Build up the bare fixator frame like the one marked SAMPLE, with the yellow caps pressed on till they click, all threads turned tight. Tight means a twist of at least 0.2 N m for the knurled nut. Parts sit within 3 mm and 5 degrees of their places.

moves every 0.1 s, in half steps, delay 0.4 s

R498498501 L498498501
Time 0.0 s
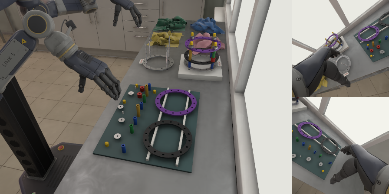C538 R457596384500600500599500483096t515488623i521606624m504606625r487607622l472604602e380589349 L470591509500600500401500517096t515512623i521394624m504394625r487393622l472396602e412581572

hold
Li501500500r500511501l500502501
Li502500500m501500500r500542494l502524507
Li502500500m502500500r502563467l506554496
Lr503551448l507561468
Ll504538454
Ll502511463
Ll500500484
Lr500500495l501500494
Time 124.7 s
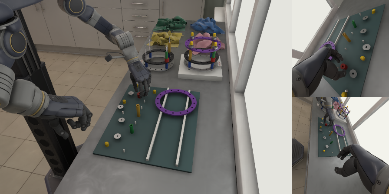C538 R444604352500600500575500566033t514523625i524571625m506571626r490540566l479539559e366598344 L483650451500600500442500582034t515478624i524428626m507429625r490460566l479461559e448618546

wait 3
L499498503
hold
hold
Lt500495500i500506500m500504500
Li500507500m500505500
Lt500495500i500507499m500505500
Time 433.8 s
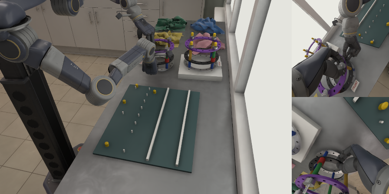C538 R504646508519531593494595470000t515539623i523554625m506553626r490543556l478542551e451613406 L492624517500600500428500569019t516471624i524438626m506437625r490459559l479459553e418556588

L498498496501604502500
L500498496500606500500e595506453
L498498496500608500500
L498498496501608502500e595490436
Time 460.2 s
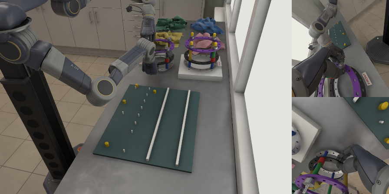C538 R504646508519531593494595470000t515539623i524554625m506553626r490543556l478542551e452613406 L491625518500600501511499599017t515469624i524439626m506437625r490460564l479461558e434558582

L497500497500546500500
L498500496500546500500t499467484i494517492m501517492r500499497l500499498e541508474
L498500496502546499500
L498500496502546499500
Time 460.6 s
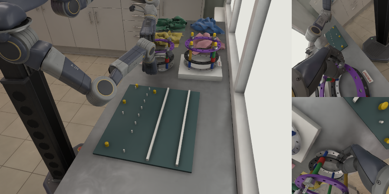C538 R504646508519531593494595470000t515539623i524554625m506553626r490543556l478542551e452614406 L491625518500600500529500596014t518468624i526440626m504438625r490460561l479460555e438559580

L498500496500536500500t495468485i496519492r499499499l500499498e532498473
L499500498500518500500
L497500499t491468485m500514493r499499499
hold
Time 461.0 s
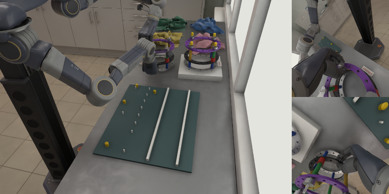C538 R504646508519531593494595470000t515539623i524554625m506553626r490543556l478542551e452613406 L491625518500600500560500580013t522467623i524441625m505438624r491459558l479459553e446561575

Lt489468484r500498499
Lt495483494i498510497m500507497r500499500
Lt501500500i500500501m500501500r500501500
Lt500501500i500499500m500499500
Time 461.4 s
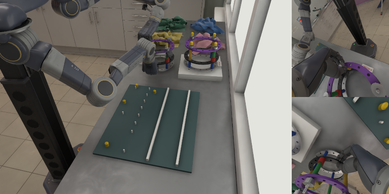C538 R504646508519531593494595470000t515539623i524554625m506553626r490543556l478542551e452614406 L491625517500600500572500569012t524467623i524440625m505440624r490458556l478458551e450560572

Lt499502500i500498499m500497500r500501500
L497500499t499503500i500497499m500496500
Lt496506500i500492499m500493500r500501502l500501501
Lt492507501i499492500m501493501r500501504l500501503
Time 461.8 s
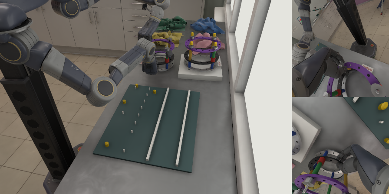C538 R504646508519531593494595470000t515539623i524554625m506553626r490543556l478542551e452614406 L491625517500600500572500570014t525468623i525440626m505439624r490458556l478458551e450560572

Lt492504501i499495501m501496501r500501507l501503504
Li499499501l501501506
Lt497499500r500500504l500500504
Lr500499503l500501503
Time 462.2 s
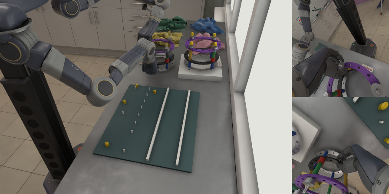C538 R504646508519531593494595470000t515539623i524554625m506553626r490543556l478542551e452614406 L491625517500600500572500569022t524472623i525436625m505435624r490459557l478459551e450560572

Lr500500502l500500502
Lr500500502
Ll501500501e501520502
Le500544504
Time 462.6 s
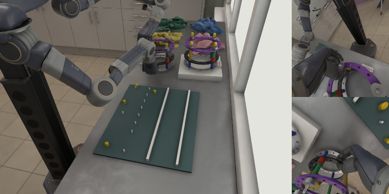C538 R504646508519531593494595470000t515539623i524554625m506553626r490543556l478542551e452614406 L491625517500600500572500569031t516476624i524431626m506431625r490460563l479461557e450560572

Re501494502 Le501556502
Le503562497
Le500560496
L497496497t499503500i500497499m500497500e504558490
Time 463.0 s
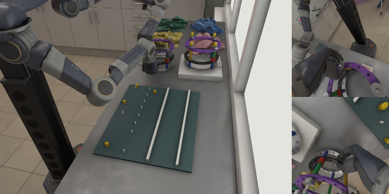C538 R504646508519531593494595470000t515539623i524554625m506553626r490543556l478542551e452614406 L491625517500600500572500569030t516475624i524431626m506431625r490460566l479461559e450562572

L497484497502498499500e503532492
L497468497502496499500i500498500m500498500e505500496
L500448500500490500500t500501500e504478500
L507434506500484500500e503468503
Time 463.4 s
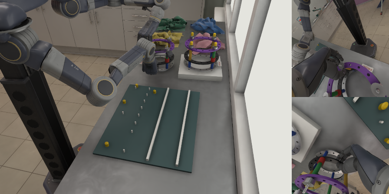C538 R504646508519531593494595470000t515539623i524554625m506553626r490543556l478542551e452614406 L491625518500600500572500569030t516476624i524431626m506431625r490460566l479461559e449575573

L527450519500478500500e504474500
L548474532500470500500e506480498
L558490540500466500500
L561496541500466500500
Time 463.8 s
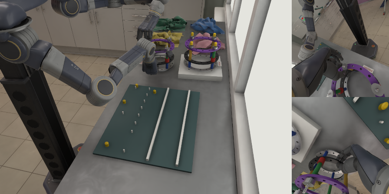C538 R504646508519531593494595470000t515539623i524554625m506553626r490543556l478542551e452613406 L492617518500600500568500573035t515478624i524428626m506428625r490460566l479461559e449577572

L561498541499466498500
L559498542501466497500
L557498541502468499500
L555498538502468499500e520484481
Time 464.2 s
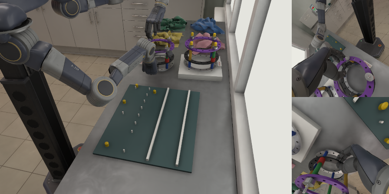C538 R504646508519531593494595470000t515539623i524554625m506553626r490543556l478542551e452614406 L503612525500600500550500587035t515478624i524428626m506428625r490460566l479461559e449572573

L547500530501472497500
L537504526501478497500
L521512515500484500500
L509518507500482500500
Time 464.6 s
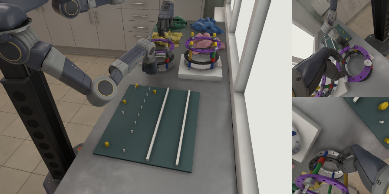C538 R504646508519531593494595470000t515539623i524554625m506553626r490543556l478542551e452614406 L517611535500600500526500597035t515478624i524428626m506428625r490460566l479461559e453571570

L501514502502454499500
L496506500502418499500e427516564
L495498498499400498500
L495498498499398498500e420496553
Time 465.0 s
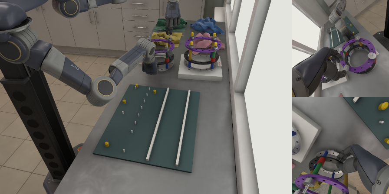C538 R504646508519531593494595470000t515539623i524554625m506553626r490543556l478542551e452613406 L524614540500600500510500600035t515478624i524428626m506428625r490460566l479461559e455570567

L496498495499404498500
L498498494499410498500
L498498496499416498500e469450515
Ri497491496e499494503 L497500497499420498500
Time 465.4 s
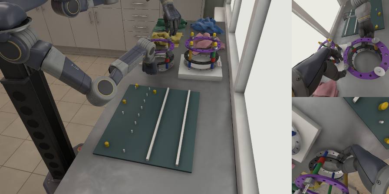C538 R504646508519531593494595470000t515539623i524554625m506553626r490543556l478542551e452613406 L525615541500600501451499587035t515478624i524428626m506428625r490460566l479461559e442573578

L497500497497422499500
L497500497497420499500e519486490
L499496498499416498500
L499500498500410500500
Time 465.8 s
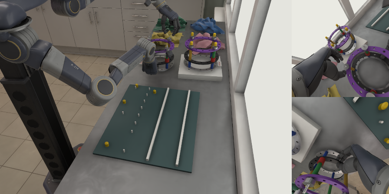C538 R504646508519531593494595469000t515540623i524554625m506553626r490543556l478542551e452613406 L525615540500600501407499538035t515478624i524428626m506428625r490460566l479461559e431566584

L499500498500402500500
L498498496500396500500
L498498496500394500500e584494436
L499500498500396500500
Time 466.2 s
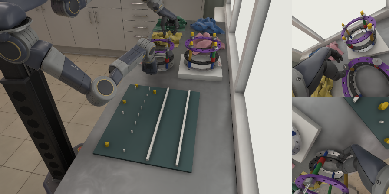C538 R504646508519531593494595470000t515539623i523554625m506553626r490543556l478542551e452613406 L524616540500600500403500477035t515478624i524428626m506428625r490460566l479461559e433559583

L497500499500396500500e574510428
L494504496499396503500e567502422
L494502496499396503500e561480413
L497498497500406500500e549468416
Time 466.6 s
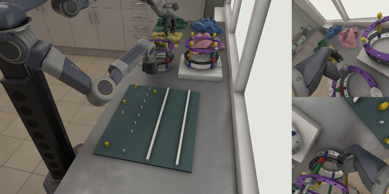C538 R504646508519531593494595470000t515539623i523554625m506553626r490543556l478542551e452613406 L525616540501600500446501416035t515478624i524428626m506428625r490460566l479461559e449557572

L497496497500430500500e532478437
L497496497500458500500
L497498499500482500500
hold
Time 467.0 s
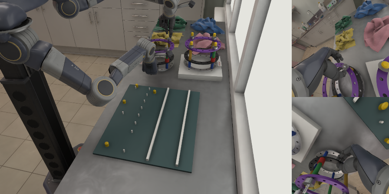C538 R504646508519531593494595470000t515539623i523554625m506553626r490543556l478542551e452614406 L525617540500600500521500402035t515478624i524428626m506428625r490460566l479461559e463556556

hold
hold
L496516500
L496530500
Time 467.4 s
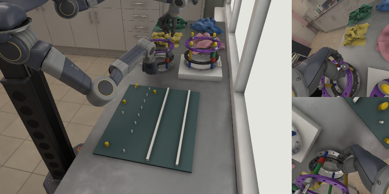C538 R504646508519531593494595470000t515539623i523554625m506553626r490543556l478542551e452614406 L525616540500600500547500412035t515478624i524428626m506428625r490460566l479461559e467553547

L496532500
L497524499
L497514499
hold
hold
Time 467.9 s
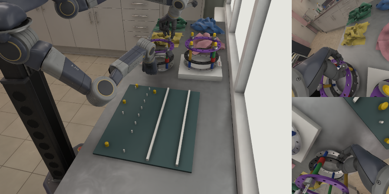C538 R504646508519531593494595470000t515539623i523554625m506553626r490543556l478542551e452614406 L524620540500600500547500412035t515478624i524428626m506428625r490460566l479461559e468555548

hold
hold
Lt500496500i500505500m500504500
Lt500495500i500506500m500505500
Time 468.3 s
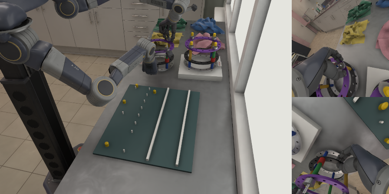C538 R504646508519531593494595470000t515539623i523554625m506553626r490543556l478542551e452614406 L525624540500600500547500411035t515478624i524428626m506428625r490460566l479461559e468558548

Li500506500m500505500
Lt500496500i500506500m500505500
Lt500496500i500506500m500505500
Lt500496500i500506500m500505500
Lt500501500i500501500m500505500
Lt500496499i499503499m500502499
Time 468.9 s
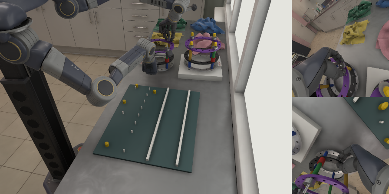C538 R504646508519531593494595470000t515539623i523554625m506553626r490543556l478542551e452614406 L525624540500600500547500411025t515474624i524435626m506433625r490460566l479461559e468558548

Lt501492498i499504498m500502498r500500497l500499498
Lt501493499l500500497
L497498497500508500500t500493499i500504499m500503499r500500497e499492498
L497498497500544500500r500500497l500500498e483478522
L497498499500584500500r500500497l501499498
L496498500500602500500e455462558
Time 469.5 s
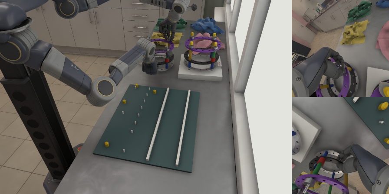C538 R504646508519531593494595470000t515539623i523554625m506553626r490543556l478542551e452614406 L525624541500600500547500412020t515473624i524439626m506437625r490460566l479461559e468558548

L495498498500604500500
L495500498500604500500t500492498i499504499r500499498l500499498e440498573
L497500499500606500500i499505499e431532583
L497498499500606500500
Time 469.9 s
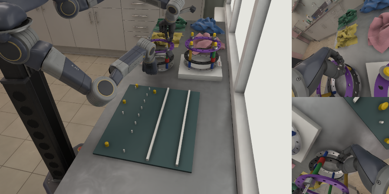C538 R504646508519531593494595470000t515539623i523554625m506553626r490543556l478542551e452614406 L525624540500600500515500401019t515472625i524439626m506437625r490460561l479461555e464553553

L497498499499602498500t499493498r500499499e423514563
L497498499499594498500
L497498499500586500500e442514538
L498500501500580500500
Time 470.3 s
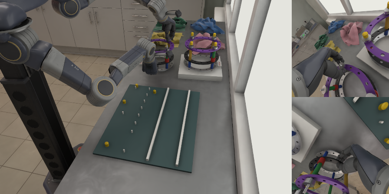C538 R504646508519531593494595470000t515539623i523554625m506553626r490543556l478542551e452613406 L524624540499600500439500420019t516472625i524439626m506437625r490459559l479459553e451552569

L498498501499572498500
L498498501499568498500
L501498502500568500500
L501498502498570501500
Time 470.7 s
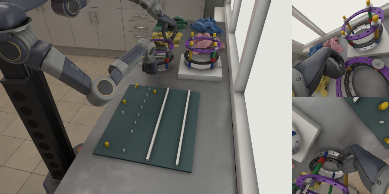C538 R504646508519531593494595470000t515539623i523554625m506553626r490543556l478542551e452613406 L524624540499600501402499481019t516472624i524439626m506437625r490458559l479459553e436554581

L501498502498572501500
L500498500500576500500
L500500500500586500500
L500500500499594503500e575522455
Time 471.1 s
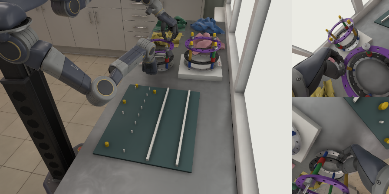C538 R504646508519531593494595470000t515539623i523554625m506553626r490543556l478542551e452613406 L524624540500600501406500534019t516472624i524439626m506437625r490458559l479459553e430563584

L500500500499600503500
L500498500500602500500t497493498
L499500498500598500500e600478412
L499500498501590502500
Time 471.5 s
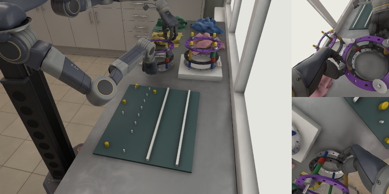C538 R504646508519531593494595470000t515539623i523554625m506553626r490543556l478542551e452613406 L524624540501600501441500581020t517472624i524438626m506438625r490458559l479459553e436575581

L499498498501558502500
L497498497501522502500
hold
hold
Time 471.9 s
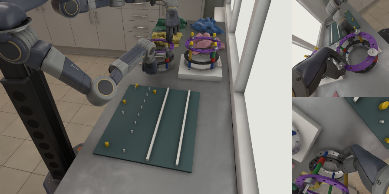C538 R504646508519531593494595470000t515539623i523554625m506553626r490543556l478542551e452613406 L524624541501600500513500599019t516472624i525438626m506437625r490458559l479459553e455574567

Lt500496499m500502499
L495498498501496502500t500498500i499502500m500501500
L495494498501492502500t500501500i500499500m500499500
L495490498501486502500t500502500i500498500m500498500
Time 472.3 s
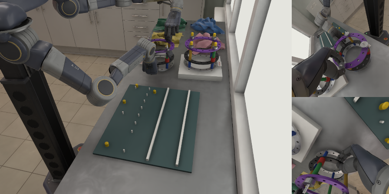C538 R504646508519531593494595470000t515539623i523554625m506553626r490543556l478542551e452613406 L525624540501600500538500592019t514471624i525437627m506437625r490458559l479459553e463571558

L495486498500476500500t500503500i500497500m500497500
L495484498500462500500t500504500i500496500m500496500
L495490498500434500500t500506500i499491499m500493500r500500502l500501502e444508563
L497496497500406500500t501504500i499494498r500500503l500502503e418512578
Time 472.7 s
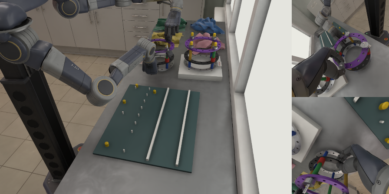C538 R504646508519531593494595470000t515539623i523554625m506553626r490543556l478542551e452613406 L525624540501600500536500593021t514472624i525436627m506436626r490458559l479459553e462571558

L495498498497394499500i499497499r500500504l501502503
L495498498497394499500r499500503l501501503e412502559
L498498496499402498500l500500502e431472542
Re501498502 L498498496499410498500r500500502l500500502
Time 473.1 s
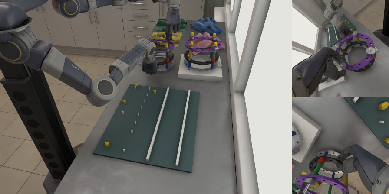C538 R504646508519531593494595470000t515539623i523554625m506553626r490543556l478542551e452613406 L525621541500600501505499600030t514476624i524431627m506431626r490458559l479459553e454572569

L497498497499418498500r500500502
L498496496499426498500l500500502
L498500496497430499500r500501501e500434494
L498498496497432499500r500501501e513442486
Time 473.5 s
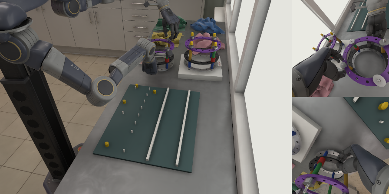C538 R504646508519531593494595470000t515539623i523554625m506553626r490543556l478542551e452614406 L524621541500600501434499575035t515478624i524428626m506428626r490459563l479461557e435571582

L496498495498430501500e522482486
L497500497500428500500e531512487
L500498500499422498500
L500498500499408498500
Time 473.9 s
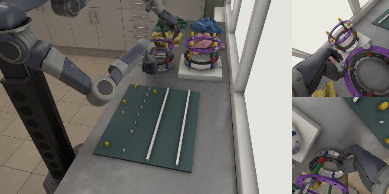C538 R504646508519531593494595470000t515539623i523554625m506553626r490543556l478542551e452613406 L524621541500600501404500526036t515478624i523428626m506428626r490459565l478461559e430557584

L499498498500396500500e581494446
L498498496500392500500
L498498496500392500500e584506427
L497500497500390500500
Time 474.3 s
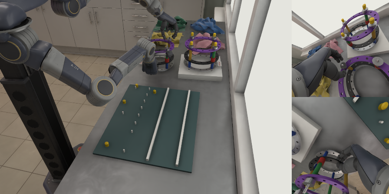C538 R504646508519531593494595470000t515539623i523554625m506553626r490543556l478542551e452613406 L524621540500600500404500472036t515478624i523428626m506428626r490460566l478461560e436555580

L497498499501390502500
L497500497499392503500e562526421
L494504496498404501500e551510426
L495510498500432500500
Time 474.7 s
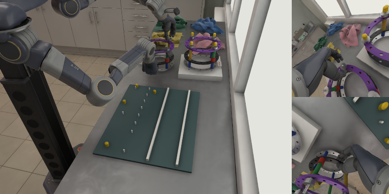C538 R504646508519531593494595470000t515539623i523554625m506553626r490543556l478542551e452614406 L525621540501600500452500412036t515478624i523428626m506428626r490460566l478461560e453555568

L497512499500460500500
L497508499500482500500
hold
hold
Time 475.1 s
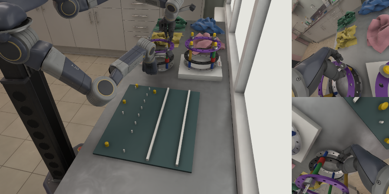C538 R504646508519531593494595470000t515539623i523554625m506553626r490543556l478542551e452613406 L524622540500600500529500404036t515478624i523428626m506428626r490460566l478461560e465559552

L497498497t500499501i500503500m500504500
Lt500496501i500506500m500506500
Lt500496500m500506499
Lt500494500i500506500m500506500
